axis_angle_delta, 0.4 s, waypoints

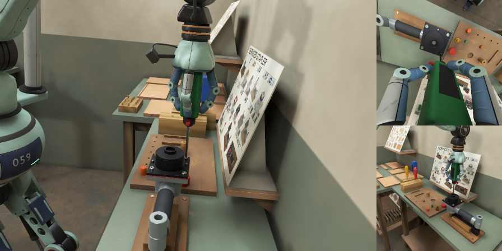R 564 17 265, 1 0 -100, -11 99 0, 37, tips 0 -22 145, 27 11 145, -24 15 145. Base. Camera 747 -571 466, -28 89 -37, 94 33 8

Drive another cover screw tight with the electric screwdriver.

position: 0.1 0.0 0.0; rotation: -0.18 0.38 0.91 0.7; gripper: 2.3; thumb: -0.1 2.0 -1.0; index: -3.8 -1.4 -2.3; middle: 3.9 -1.7 -2.7
base: -0.1 0.0 0.0
